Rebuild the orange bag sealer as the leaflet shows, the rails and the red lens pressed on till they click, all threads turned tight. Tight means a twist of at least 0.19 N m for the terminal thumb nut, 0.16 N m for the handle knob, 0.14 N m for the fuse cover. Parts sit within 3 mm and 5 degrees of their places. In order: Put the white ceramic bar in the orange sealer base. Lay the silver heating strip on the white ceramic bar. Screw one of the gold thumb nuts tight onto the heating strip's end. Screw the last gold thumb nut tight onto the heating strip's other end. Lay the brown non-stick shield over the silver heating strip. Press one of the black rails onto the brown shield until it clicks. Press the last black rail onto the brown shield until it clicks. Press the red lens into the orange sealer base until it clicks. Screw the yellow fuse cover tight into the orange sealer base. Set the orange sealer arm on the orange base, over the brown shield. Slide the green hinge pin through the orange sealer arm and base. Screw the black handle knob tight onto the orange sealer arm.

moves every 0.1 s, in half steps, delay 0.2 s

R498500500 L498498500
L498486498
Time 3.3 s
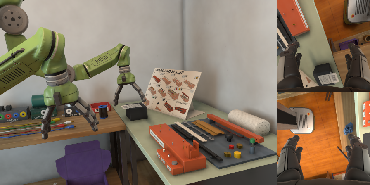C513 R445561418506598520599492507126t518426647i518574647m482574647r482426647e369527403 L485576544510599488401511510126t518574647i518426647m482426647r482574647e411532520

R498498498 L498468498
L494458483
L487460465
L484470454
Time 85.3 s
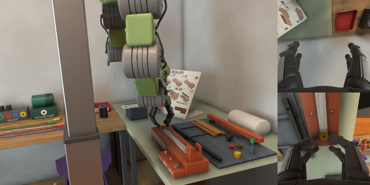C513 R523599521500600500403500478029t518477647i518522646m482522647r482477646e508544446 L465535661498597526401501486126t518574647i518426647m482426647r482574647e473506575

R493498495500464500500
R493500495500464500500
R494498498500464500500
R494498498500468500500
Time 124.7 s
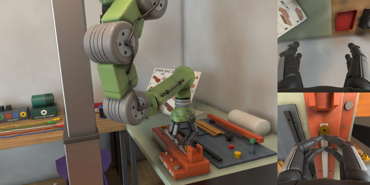C513 R538599462500600499403500476004t518490644i518509644m482509644r482491643e489542404 L465535661498597526401501486126t518574647i518426647m482426647r482574647e472507575

R524504445t501501500e469508510 Le499500502
R529502485t502508497
R519498536500500500500
R496500566t500501500
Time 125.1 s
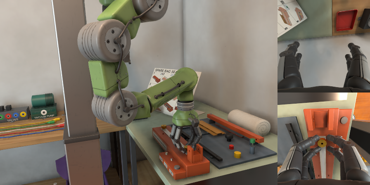C513 R540599453500600500403500475017t518482647i518515647m482516647r482484646e481542402 L465535661498597526401501486126t518574647i518426647m482426647r482574647e473507575

R476498551
R468500508i500492498
R481500457i500497499
R504500429i500499500
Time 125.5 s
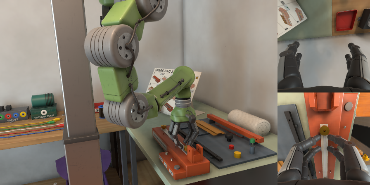C513 R538599462500600499403500475017t518484647i518517647m482516647r482484647e489544404 L465535661498597526401501486126t518574647i518426647m482426647r482574647e472507575

R524502445
R531502485t501509497
R518500538
R495500568t500501500
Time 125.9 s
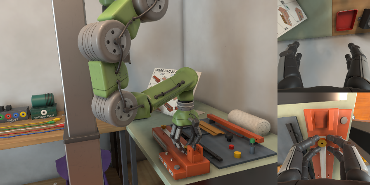C513 R540599453500600500403500475017t518483647i518516647m482516647r482484647e481542402 L465535661498597526401501486126t518574647i518426647m482426647r482574647e473507575

R478498552t500499500
R468500508i500492497
R481500457i500497499
R504500427i500499500
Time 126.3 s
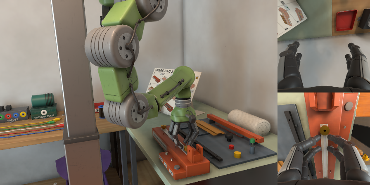C513 R539599462500600499403500475018t518485646i518518647m482516647r482484647e489544404 L465535661498597526401501486126t518574647i518426647m482426647r482574647e472507575

R524502445i500501500
R530502487t501508498
R518500538
R495500568t500501500
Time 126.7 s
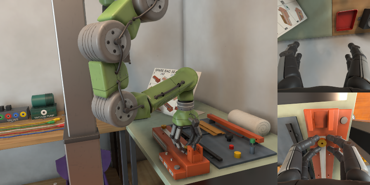C513 R540599453500600500403500475017t518482647i518516646m482516647r482484647e481542402 L465535661498597526401501486126t518574647i518426647m482426647r482574647e473507575

R478498550i500495499
R468500508i500491498
R481500457i500497500
R502498429
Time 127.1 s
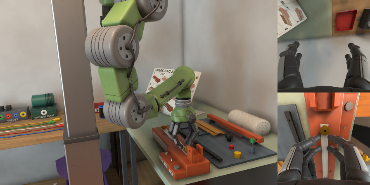C513 R538599462500600499403500475017t518484646i518517647m482516647r482484647e489545404 L465535661498597526401501486126t518574647i518426647m482426647r482574647e472507575

R522502444
R531504485t502509498
R518500538
R495498568t500501500
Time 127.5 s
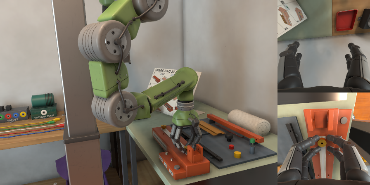C513 R540599453500600500403500475017t518483647i518516647m482516647r482484647e481542402 L465535661498597526401501486126t518574647i518426647m482426647r482574647e473507575

R478498552t499499500
R468500508i500492498
R481500457t500499500i500498499
R504500427
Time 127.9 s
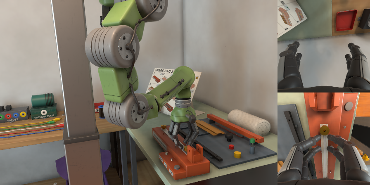C513 R538599462500600499403500475017t518485647i518517647m482516647r482484647e489545404 L465535661498597526401501486126t518574647i518426647m482426647r482574647e472507575

R524502445
R530502487t501508498
R518500538
R495500568t500501500
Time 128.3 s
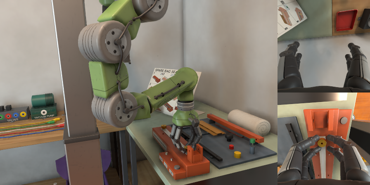C513 R540599453500600500403500475017t518482647i518516646m482516647r482484647e481543402 L465535661498597526401501486126t518574647i518426647m482426647r482574647e473507575

R478498552
R468498508i500492498
R481500457i500497500
R504500427i500499500
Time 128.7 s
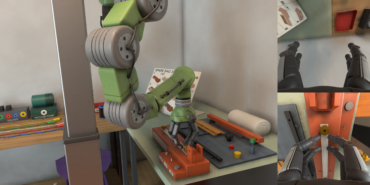C513 R538599462500600499403500475017t518484647i518517647m482516647r482484647e489545404 L465535661498597526401501486126t518574647i518426647m482426647r482574647e472507575

R522502444
R531502479t501508498
R525500500
R509500503t500501500
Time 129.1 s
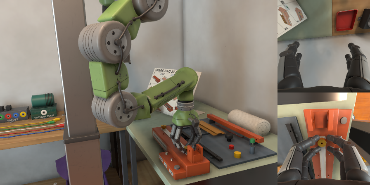C513 R540599453500600500403500475017t518483647i518516647m482516647r482484647e481543402 L465535661498597526401501486126t518574647i518426647m482426647r482574647e473507575

Rt500499500
Rt500499500
R499500504
R493500533
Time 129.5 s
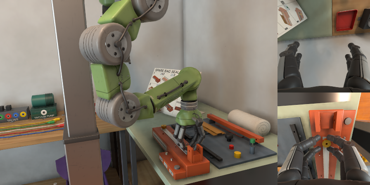C513 R542599453500600500403500475016t518484647i518516647m482516647r482484647e483543404 L465535661498597526401501486126t518574647i518426647m482426647r482574647e473507575

R485500562
R474498550
R467500510i500491498
R482500460i500497499
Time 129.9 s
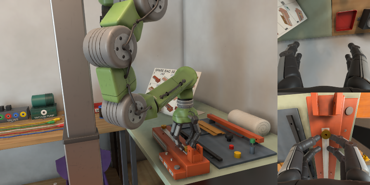C513 R540599461500600500403500475020t518484647i518520648m482516647r482484647e488545405 L465534661498597526401502486126t518574647i518426647m482426647r482574647e473507575

R505500430
R524502445i500501500
R529502485t501508498
R517500538
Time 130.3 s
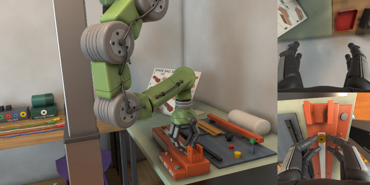C513 R538599454500600500403500475021t518479648i518515646m482516647r482484647e483543401 L465535662498597525401501486126t518574647i518426647m482426647r482574647e473507575

R495500568t500501500
R478498550i500495499
R468500508i500492498
R481500457i500497500
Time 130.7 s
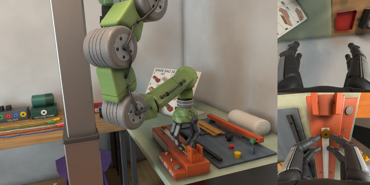C513 R540599460500600500403500475022t518485647i518523648m482516647r482484647e488545405 L465534661498597526401502486126t518574647i518426647m482426647r482574647e473507575

R504498429i500499500
R522502444
R529504485t501508497
R518500538
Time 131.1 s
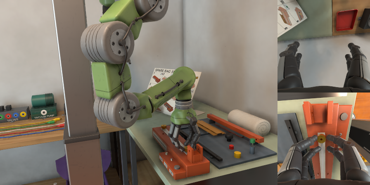C513 R538599454500600500403500475021t518479648i518516647m482516647r482484647e483543401 L465535662498597526401501486126t518574647i518426647m482426647r482574647e473507575

R497498569t500501500
R478498552t500499501
R468500508i500492498
R479500457i500497499
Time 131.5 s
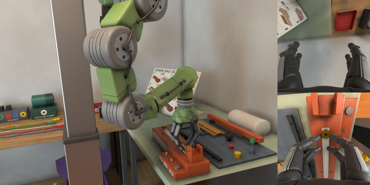C513 R540599461500600500403500475020t518485646i518520648m482516647r482484647e488545405 L465535661498597526401501486126t518574647i518426647m482426647r482574647e473507575

R504500427i500499500
R524502445
R529502485t502509497
R518500538
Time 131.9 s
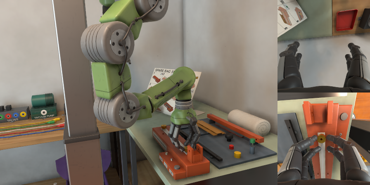C513 R538598455500600500403500475024t517476649i518515646m482516647r482484647e483543401 L465535662498597526401501486126t518574647i518426647m482426647r482574647e473507575

R497500569t500501500
R477496553
R467500510i500492497
R478500459i500497499
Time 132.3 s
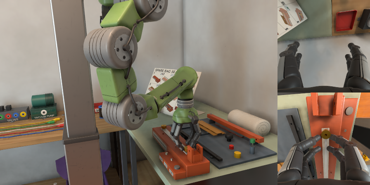C513 R540599459500600500403500475022t519485646i518523648m482516647r482484647e488545405 L465534660498597526401502486126t518574647i518426647m482426647r482574647e473507575

R504500429i500499500
R524502443
R530504481t502509497i500501500
R519500536
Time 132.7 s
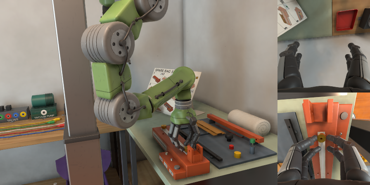C513 R538599454500600500403500475022t517477649i518515646m482516647r482484647e483543401 L465535662498597525401501486126t518574647i518426647m482426647r482574647e472507575

R495500568t500501499
R476496551t500499500i500495499
R468498508i500492498
R480500459e464480470
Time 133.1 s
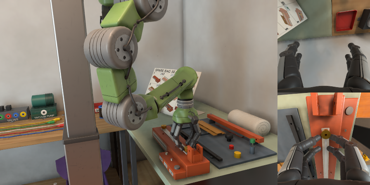C513 R540599461500600500403500475020t518485646i518520647m482516647r482484647e488545405 L465534661498597526401501486126t518574647i518426647m482426647r482574647e473507575

R504500429i500499500
R524502443
R531504477t501509498
R526500498
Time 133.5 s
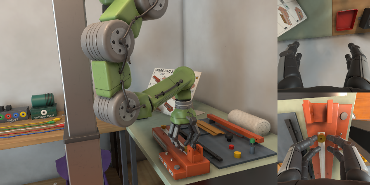C513 R538599454500600500403500475022t518477648i518515646m482516647r482484647e483542401 L465535662498597525401501486126t518574647i518426647m482426647r482574647e472506575

Rt500501500
hold
hold
R501500498
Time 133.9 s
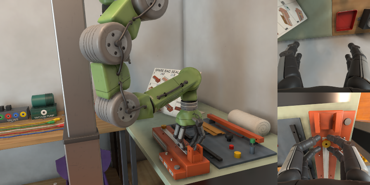C513 R542599453500600500403500475015t518485646i518516647m482516647r482484647e483543404 L465535661498597526401501486126t518574647i518426647m482426647r482574647e473506575

hold
R499500497500496500500t500494500i500506500m500505500r500494500
R496500501500488500500t500492500i500507500m500507500r500493500
R490500505500480500500t500494500
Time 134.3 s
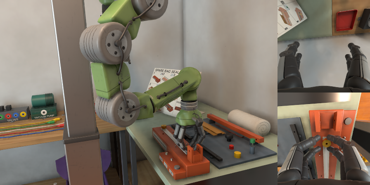C513 R542599453500600500403500475016t518484647i518516647m482516647r482484647e483543404 L465535661498597526401501486126t518574647i518426647m482426647r482574647e473506575

R487502508500470500500
R485502507500466500500
R485502507502466501500
R488502504502470501500
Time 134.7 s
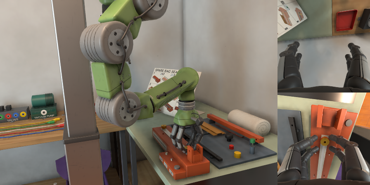C513 R540599455500600499409500458030t518477647i518522647m482523647r482477647e483543403 L465535661498597526401501486126t518574647i518426647m482426647r482574647e473506575

R493502502500480500500
R496500501500488500500
R496500501
R498500499500498500500
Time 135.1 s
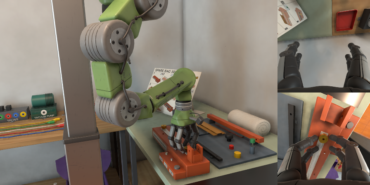C513 R538600456500600500419500441030t518477647i518523647m482523647r482477647e484542401 L465535661498597526401501486126t518574647i518426647m482426647r482574647e473506575

hold
hold
hold
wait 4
Rt500506500i500494500m500494500r500506500
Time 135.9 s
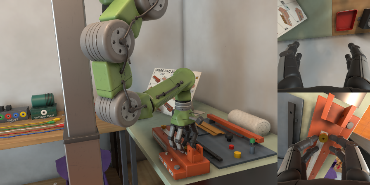C513 R537600456500600500420500440030t518477647i518523647m482523647r482477647e484542401 L465535661498597526401501486126t518574647i518426647m482426647r482574647e473506575

Rt500511500i500489500m500488500r500511500
Rt500503499i500494498m500494498r500506498
Rt500502498i500493497m500495497r500509496
Rt500503497i500492496m500496497r500509496
Rt500510497i500487496m500491497r500512497
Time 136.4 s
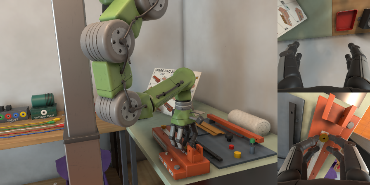C513 R538599456500600500420500440021t518482647i518519647m482515646r482479648e484542401 L465535661498597526401501486126t518574647i518426647m482426647r482574647e473506575

Rt500511497i500487496m500491498r500510498
Rt500512497i500486496m500492498r500508498
R500500500500506500500t500512496i500484494m500494498r500505498
R500500500500520500500t500513495i500483493m500494497r500506497
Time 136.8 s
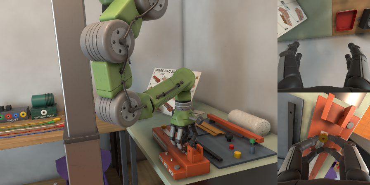C513 R538600456500600500420500440019t518482646i518517646m482507643r482493643e484542401 L465535661498597526401501486126t518574647i518426647m482426647r482574647e473506575

R502500501502530501500i500481493m500493497r500507497
R504500501502534501500t500514494i500480492m500492496r500508496
R504500499500534500500t501515494i500479491m500491496r500509495
R503500499500534500500t501516493i500477490m500490495r500510495
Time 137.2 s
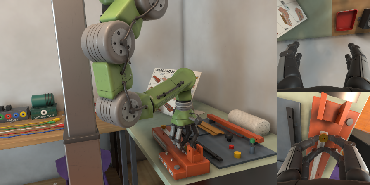C513 R538600457500600500412500453019t518483646i518517646m482506643r482494643e484543402 L465535661498597526401501486126t518574647i518426647m482426647r482574647e473506575

R502500501500534500500t501517493i500476490m500489495r500511495
R504500499500534500500t501518492i500476489m500488494r500512494
R503500499500526500500t501519492i500474488m500487493r500513493
Rt501520491i500473487m500486492r500515492
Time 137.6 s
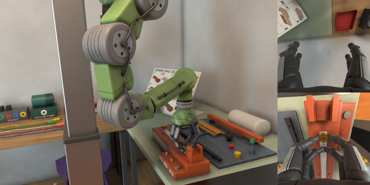C513 R539600457500600500403500477018t518483646i518517646m482505642r482494643e485544402 L465535661498597526401501486126t518574647i518426647m482426647r482574647e473506575

R499500497500504500500t501521491i500472487m500485492
Rt501522490i500471486m500484491r500517491
Ri500470485m500483490r500518490
Rt501523489i499469484m500482489r500519489
Rt501524488i499468483m500481488
R501498498500508500500t501525488i499467482m500480488r500520488
